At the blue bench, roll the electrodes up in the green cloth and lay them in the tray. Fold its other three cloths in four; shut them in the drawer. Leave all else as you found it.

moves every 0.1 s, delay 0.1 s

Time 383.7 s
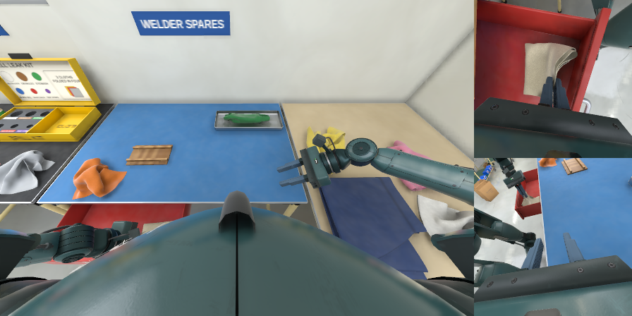C551 R533609316418557500500499600041e628558263 L423652277526595517500517402004e366544242 E500552

L500511494493500501500
L500513494492500501500
L500513495492500500500
L500514497493500500500
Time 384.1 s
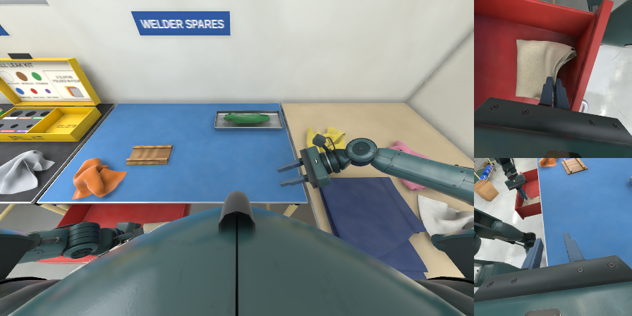C551 R533609316418557500500499600041e628558263 L423657275525596508500508400004e366547245 E500552

L500514498495500500500
L500513498496500500500
L500512498497500500500
L500508500
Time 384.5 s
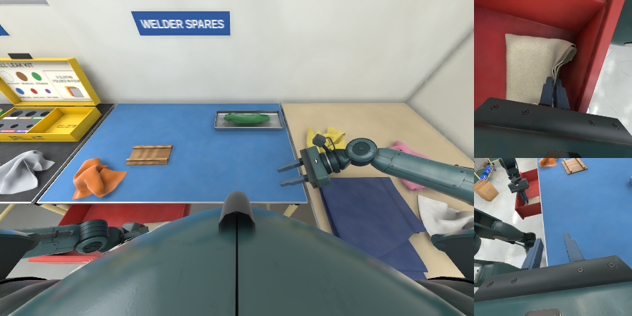C551 R533609316418557500500499600041e628558263 L423663274526597500500500400004e368552251 E500552

L500503503
L499501506
L499501508
L500501509
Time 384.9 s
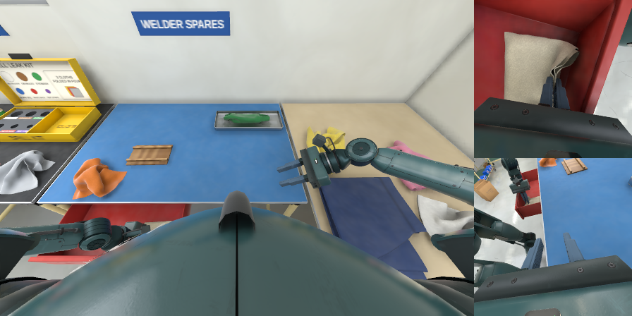C551 R533609316418557500500499600041e628558263 L423663276526597500500500400004e368552251 E500552

L500501508
L500501508
L499501508
L500500509
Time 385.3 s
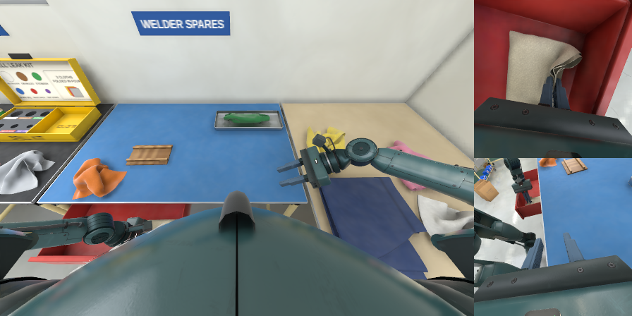C551 R533609316418557500500499600041e628558263 L423664279526597500500500400005e369553253 E500552

L500500509
L500501508
L500501506
L500500504
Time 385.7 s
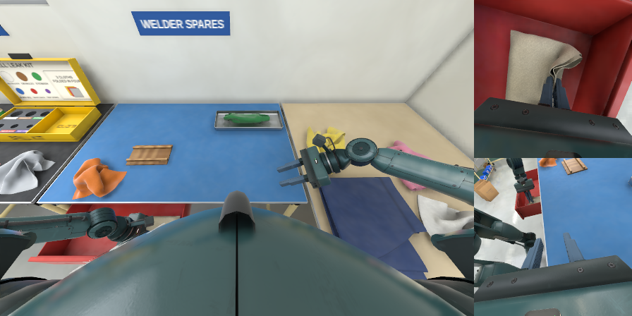C551 R533609316418557500500499600041e628558263 L423664282526597500500500400005e369553255 E500552

L500500503
hold
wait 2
L500500499
L500498498501500500500
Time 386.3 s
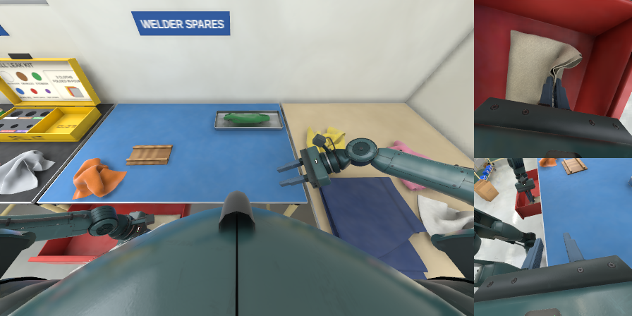C551 R533609316418557500500499600041e628558263 L423664283526597500500500400005e369553255 E500552

L500497496503500500500
L500496495504500500500
L500497494503500500500
L500498494503500500500
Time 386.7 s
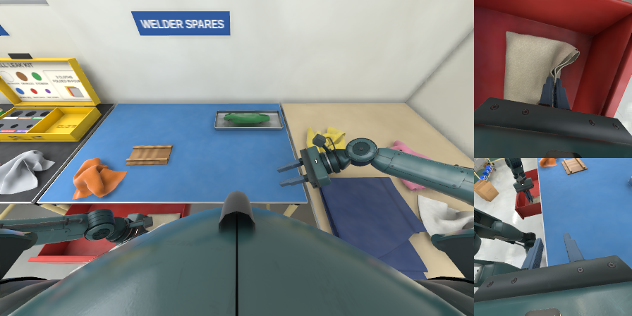C551 R533609316418557500500499600041e628558263 L423663282526597504500504400004e369552253 E500552

L500499494504499500500
L500499494504500500500
L500500495503500500500
L500500495502500500500
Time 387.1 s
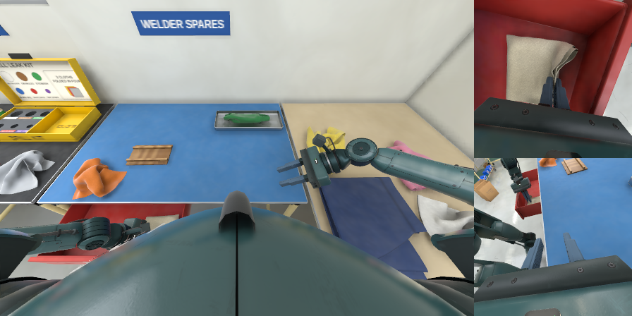C551 R533609316418557500500499600041e628558263 L423662279525596509500509400004e368551250 E500552

L500500496502500500500
L500500497
hold
hold
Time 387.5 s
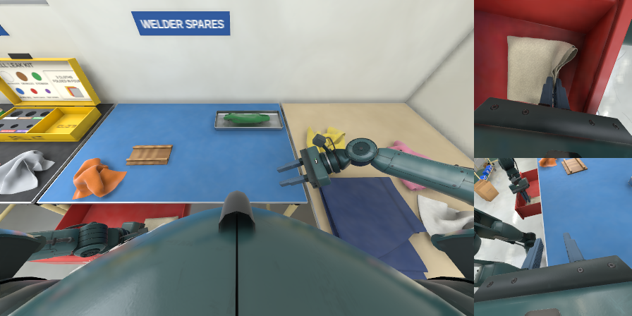C551 R533609316418557500500499600041e628558263 L423662278525596511500512401004e367551248 E500552

L500501498498500500510
L500501497495500500515
L499501496492500500500
L498501496491500500500
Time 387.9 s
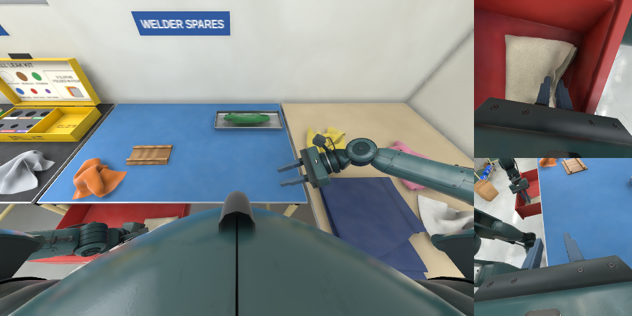C551 R533609316418557500500499600041e628558263 L423662277525596507501507400019e368551250 E500552

L495501496
L492500498498500500500
L489500499
L486500500
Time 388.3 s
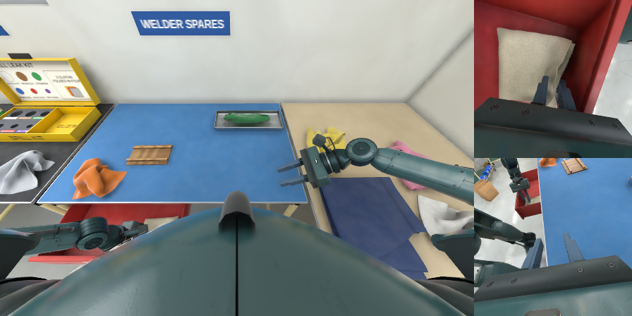C551 R533609316418557500500499600041e628558263 L421662275525597500501500400019e368551250 E500552

L484500499
L484500499
L484500499500500500497
L484500500500500500509
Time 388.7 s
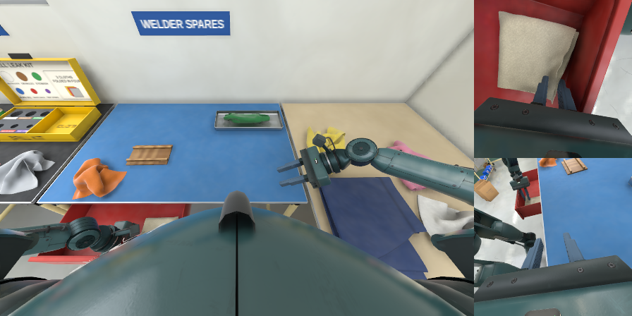C551 R533609316418557500500499600041e628558263 L415662275526597500501500400019e367548247 E500552

L483500500
L484499500
L484499500
L485498500
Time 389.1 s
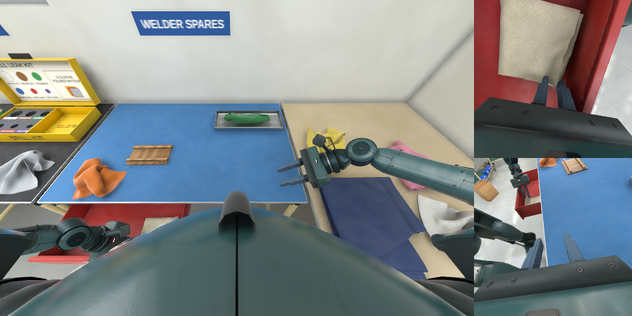C551 R533609316418557500500499600041e628558263 L408662275526597500501500400018e366546245 E500552

L486496500500500501500
L486493500500500502500
L487490501500500502500
L489488501500500502500
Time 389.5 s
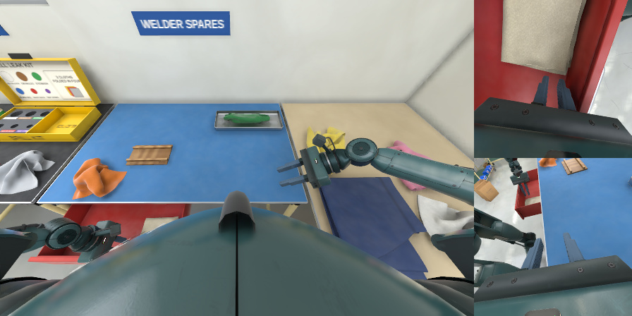C551 R533609316418557500500499600041e628558263 L401660275524597500501500400018e366544242 E500552

L491487501500500502500
L493487502
L494487503500500501500
L494487503500500502500
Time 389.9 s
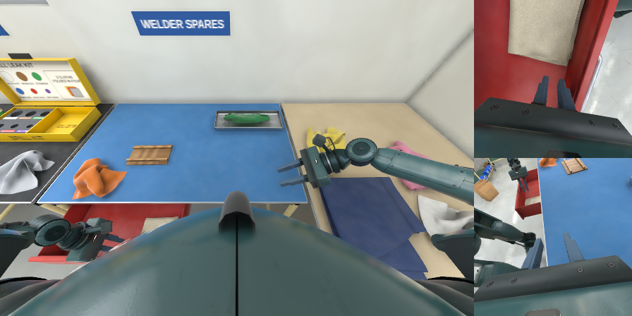C551 R533609316418557500500499600041e628558263 L397655276522598500501500400018e365540237 E500552

L495487504
L496486505500500501500
L497485505500500502500
L497485506
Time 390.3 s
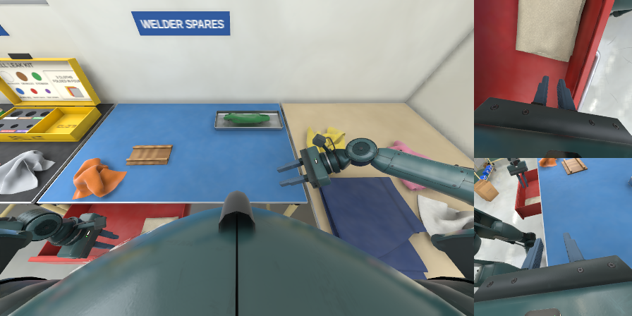C551 R533609316418557500500499600041e628558263 L395649277520598500501500400018e365537234 E500552

L498486505500500501500
L498488505500500501500
L499491504
L500493503e499502495
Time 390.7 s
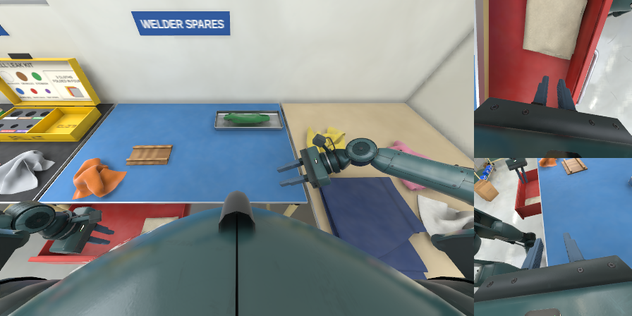C551 R533609316418557500500499600041e628558263 L394643279518598500501500400018e365535231 E500552

L500496502
hold
hold
hold
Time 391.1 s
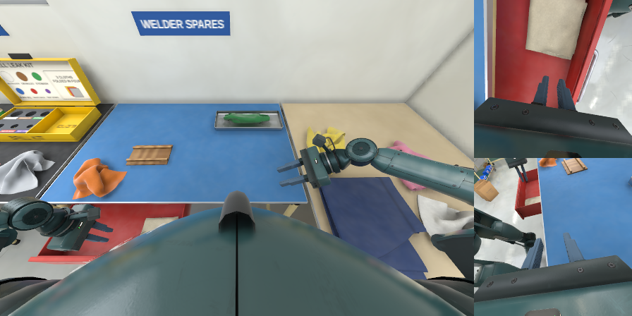C551 R533609316418557500500499600041e628558263 L394641280518598500501500400018e366535229 E500552

L500488502500502501503
L499475504500504502507
L498465508501506503500
L498462513501508503509
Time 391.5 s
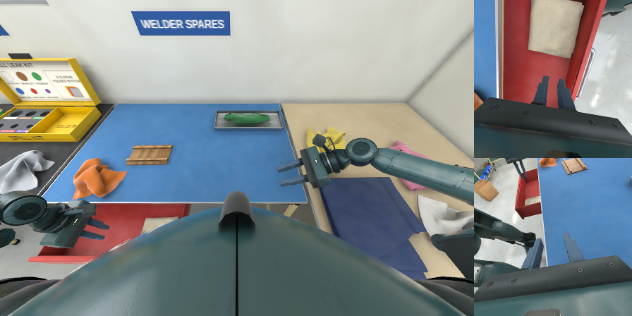C551 R533609316418557500500499600041e628558263 L394634281516599500497500400018e366534227 E500552

L497465519501511503500
L496472523501513503512
L495478529501515504500
L495482533502515504503
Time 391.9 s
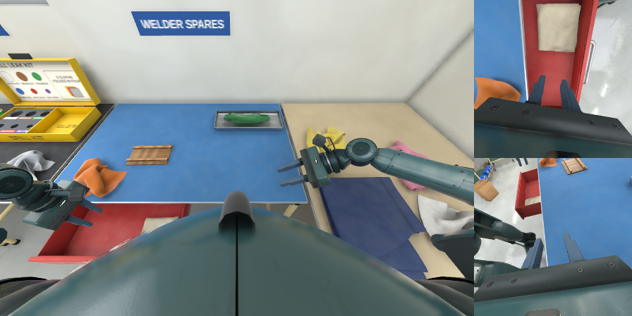C551 R533609316418557500500499600041e628558263 L392619292510600499477502403030e366534227 E500552

L494486536502515504500
L493491537501515504500
L492496537501515503500
L491499537501515502500
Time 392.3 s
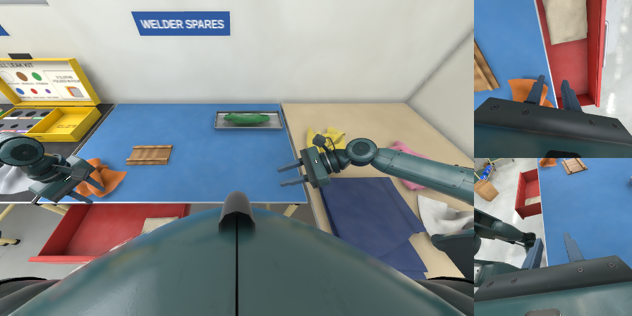C551 R533609316418557500500499600041e628558263 L390615305505600500458502409033e365537236 E500552

L490501538501515502500
L490502539501515503503
L490504537501514503500
L490505532501512502500
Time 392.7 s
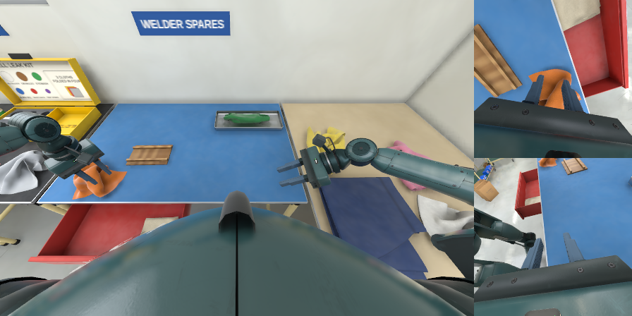C551 R533609316418557500500499600041e628558263 L385616322502600499439501421036e366541250 E500552

L491504525501509502500e506504523
L494504517500506502500e505501517
L497502510
hold
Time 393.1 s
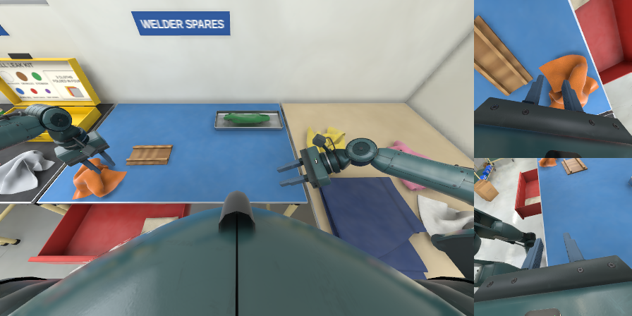C551 R533609316418557500500499600041e628558263 L382618331500600499430499429036e369543260 E500552

hold
hold
L500505500
L500511501
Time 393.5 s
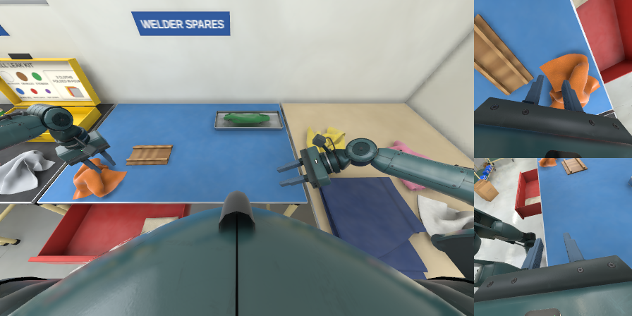C551 R533609316418557500500499600041e628558263 L382618332500600500430499429036e369544261 E500552

L500517502
L501521503
L501521503
L500518502
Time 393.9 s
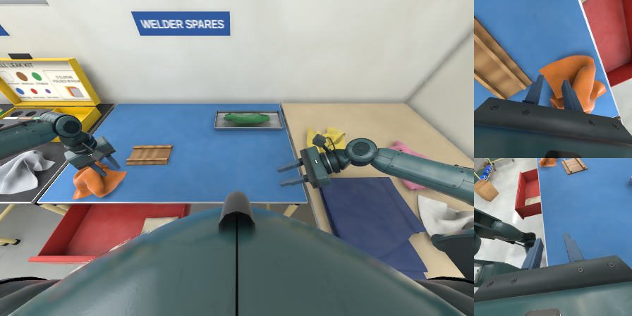C551 R533609316418557500500499600041e628558263 L382626333500600500430499429036e371546263 E500552

L500514501
L500510501
hold
hold
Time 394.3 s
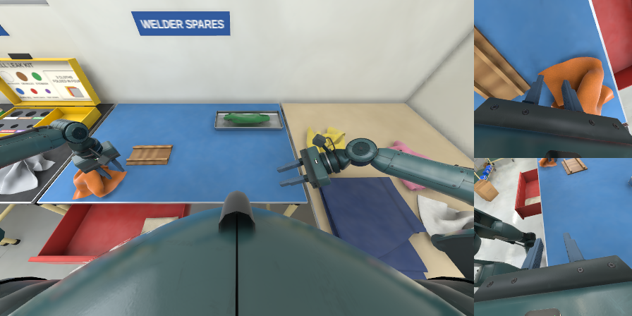C551 R533609316418557500500499600041e628558263 L382631333499600499430499429036e371548265 E500552

hold
L500503500
L500506500
L500508500
L500508500
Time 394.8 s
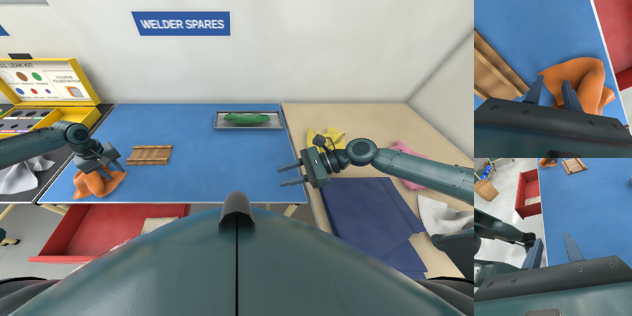C551 R533609316418557500500499600041e628558263 L382632333499600500430499429036e371548265 E500552

L500508500
hold
hold
hold
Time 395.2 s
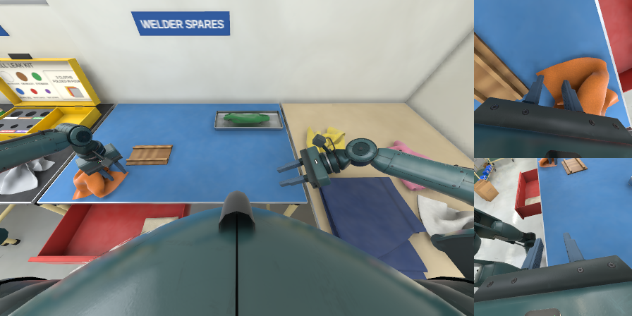C551 R533609316418557500500499600041e628558263 L382634333499600500430499429036e372549266 E500552

hold
L499500499500500499494
hold
L498500498500500500489
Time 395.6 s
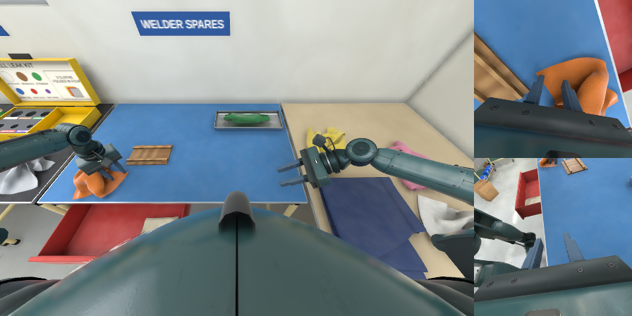C551 R533609316418557500500499600041e628558263 L382634333500600500430500429031e372549265 E500552

hold
L499501498500500500494
L498501498
L498500498500500500494
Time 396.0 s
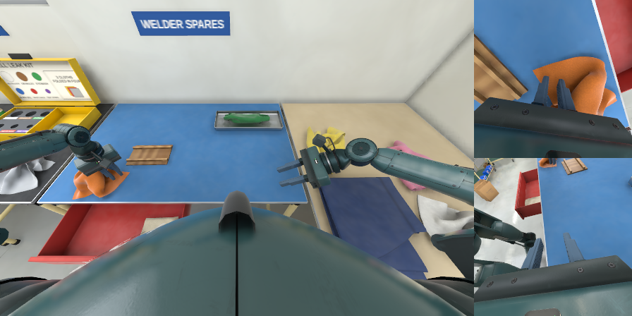C551 R533609316418557500500499600041e628558263 L381634332500600500430499429018e371549265 E500552

hold
L499500499500500500496
L498500498
L498500498500500500495
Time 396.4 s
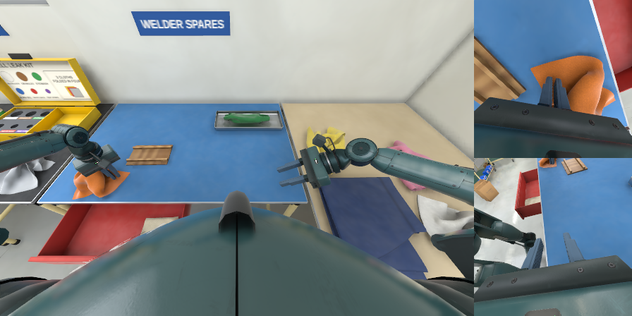C551 R533609316418557500500499600041e628558263 L381634332499600500430499429006e371549264 E500552

L498501498
hold
L499500499
hold
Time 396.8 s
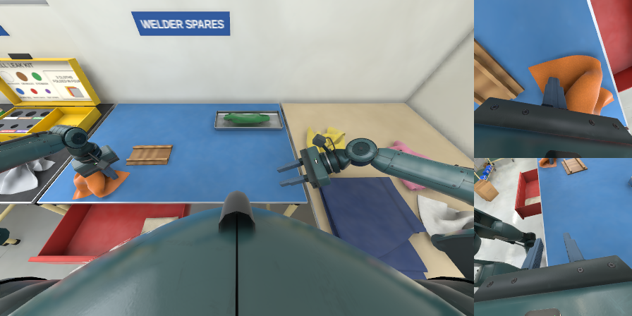C551 R533609316418557500500499600041e628558263 L380634331499600500430499429000e371549263 E500552

hold
hold
L501495500500500500511
L502490500500500500522
L505490501
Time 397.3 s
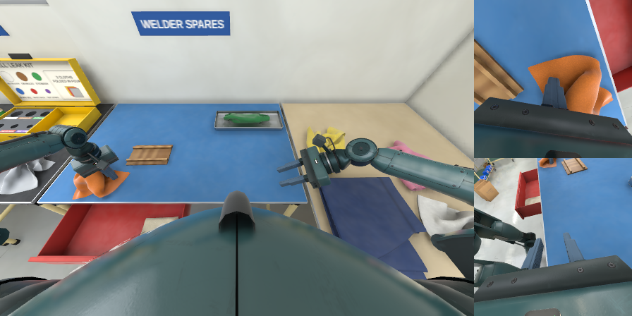C551 R533609316418557500500499600041e628558263 L380633331499600499430499429002e371548263 E500552

L509494501500500500529
L511498501
L510501500
L506502500
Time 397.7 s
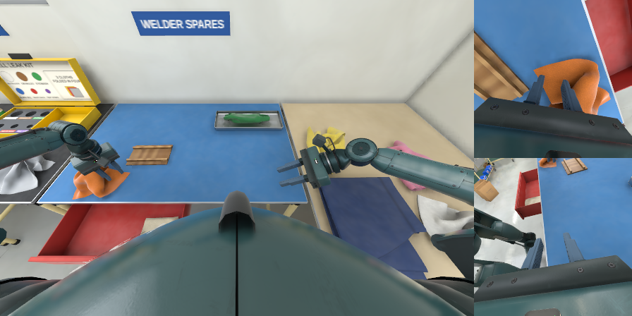C551 R533609316418557500500499600041e628558263 L383630331499600500430499429038e371548263 E500552

L502503500
L500505500
L500506500
L500507500
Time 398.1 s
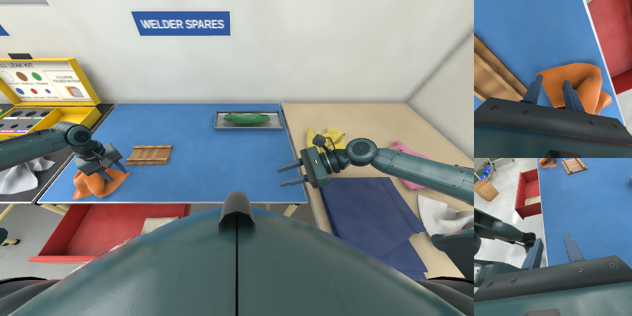C551 R533609316418557500500499600041e628558263 L385632331499600500430499429040e371548263 E500552

L500507500
L500505500
L500503500
hold
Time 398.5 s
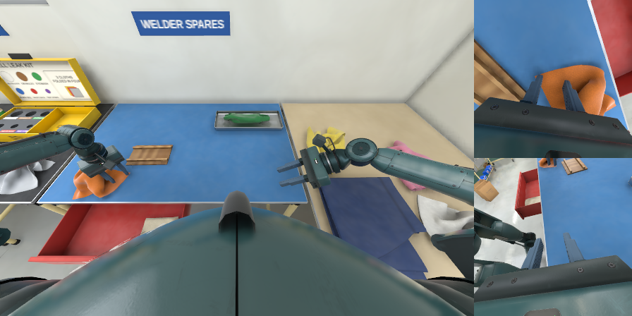C551 R533609316418557500500499600041e628558263 L385634331499600500430499429040e371549264 E500552

hold
hold
L500502500500500500490
L499502499500500500490
L499502499500500500490
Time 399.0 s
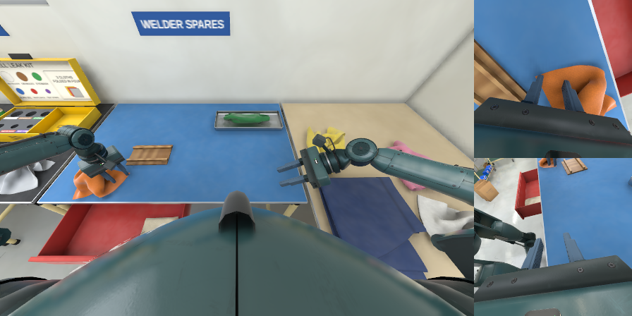C551 R533609316418557500500499600041e627558263 L385634331500600500430500429031e371549264 E500552

L498502498
L498502498500500500491
L498502498
L498502498499500500496
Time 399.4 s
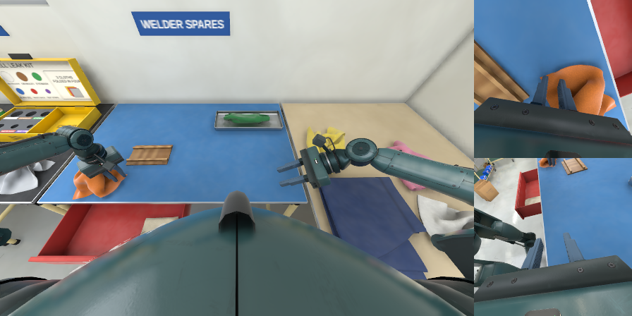C551 R533609316418557500500499600041e627558263 L384634331500600501430500429020e371549264 E500552

L498502498
L498502498500500500493
L497502497
L497502497500500500497
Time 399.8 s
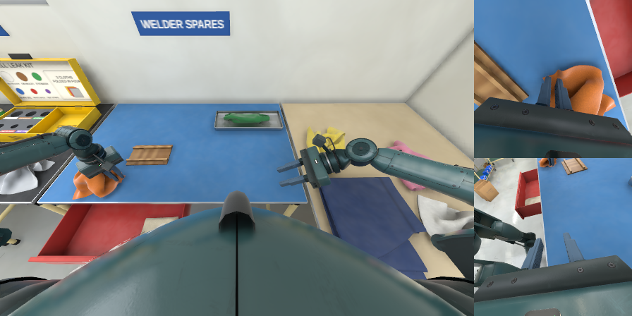C551 R533609316418557500500499600041e627558263 L384634331500600501430501429010e371549263 E500552

hold
L498502498499500500495
hold
L498502498
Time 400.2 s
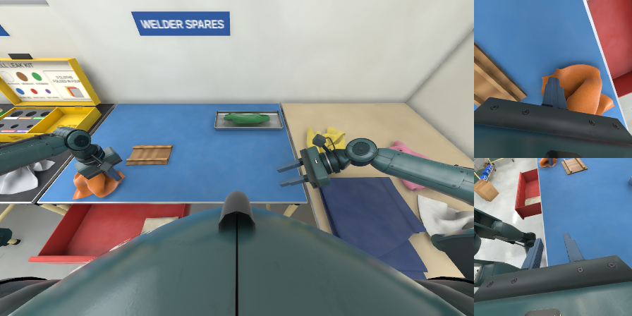C551 R533609316418557500500499600041e627558263 L383634330501600500430501429000e371549263 E500552

hold
L498502498
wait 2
L499497498500500501510
L499492498500500501513
L500485500
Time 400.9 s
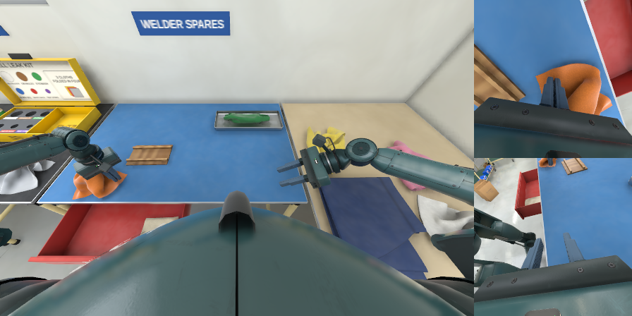C551 R533609316418557500500499600041e628558263 L383633329500600500430500429007e370548262 E500552

L500481501500500500511
L500480500
L499481499499500500519
L496481498500501500500
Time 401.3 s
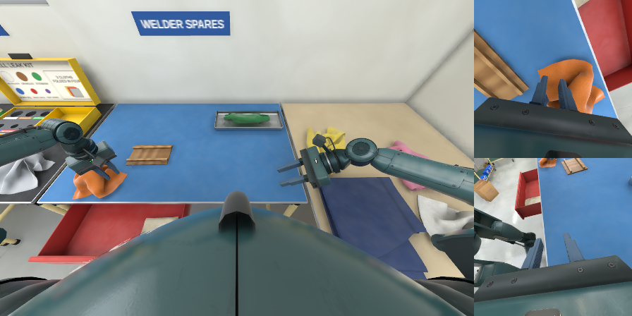C551 R533609316418557500500499600041e628558263 L383626329500600500430500429027e369546260 E500552

L492481496500503500528
L489484494500504500500
L486488493500503500522
L485493492500503500500
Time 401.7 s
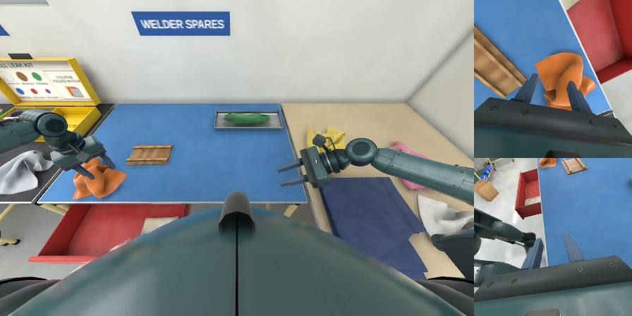C551 R533609316418557500500499600041e628558263 L379618327500600500426500432067e368543255 E500552

L484498492499504500514
L485500492499504500500
L486501492500504500505
L490500493
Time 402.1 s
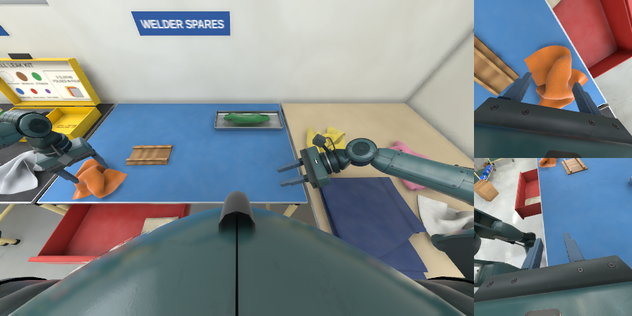C551 R533609316418557500500499600041e628558263 L373617324500600500423500436085e367542252 E500552

L493500495500502500500
L496500497
hold
hold
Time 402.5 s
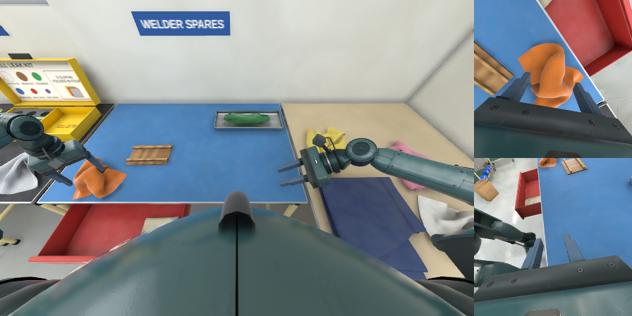C551 R533609316418557500500499600041e628558263 L370617322500600500421500438085e367542250 E500552

hold
L500506500
L500512500
L500518500
L500522499
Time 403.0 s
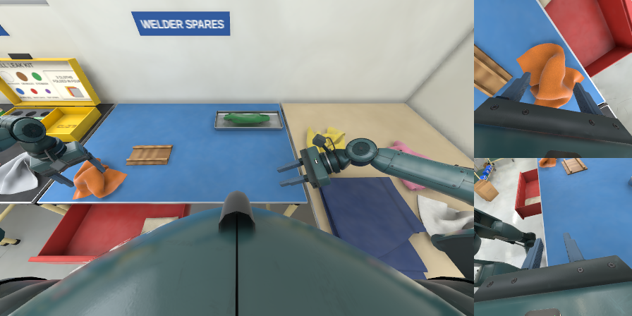C551 R533609316418557500500499600041e628558263 L370620322500600500421500438085e367542251 E500552

L500522499
L500520499
L500515500e501500505
L500510500
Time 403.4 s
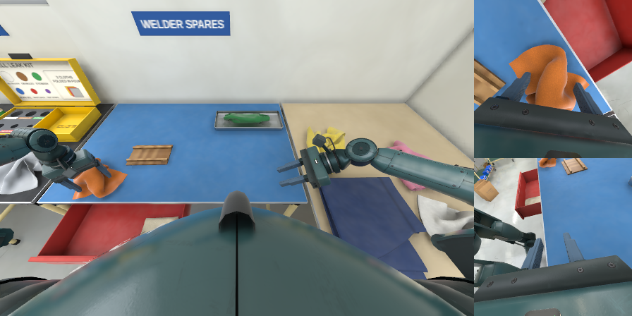C551 R533609316418557500500499600041e628558263 L370628322500600500421500438085e367544253 E500552

L500504500
hold
hold
L500500501500500500475
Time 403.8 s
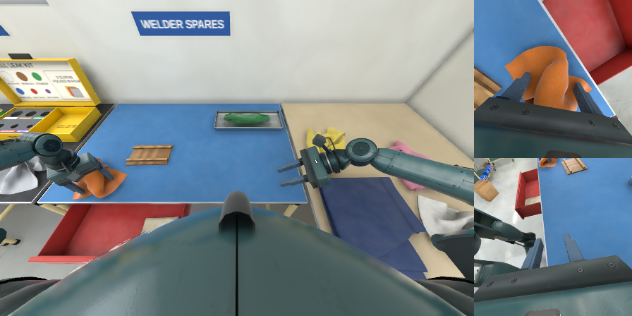C551 R533609316418557500500499600041e628558263 L370631321500600500421500438085e367544254 E500552

hold
hold
hold
hold
